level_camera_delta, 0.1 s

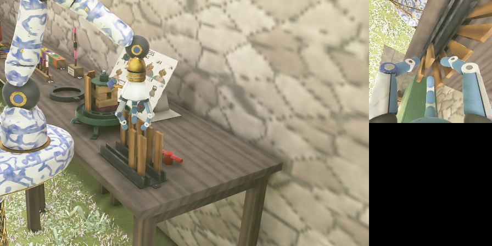R -119 571 1328, 0 100 0, 80 0 60, 50, tips 0 -33 146, 28 17 146, -28 16 146. Base. Camera 764, 3 39 92, 100 -8 0

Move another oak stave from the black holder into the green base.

R500501500500500500497t500503500i498499500m502499500 B500500500
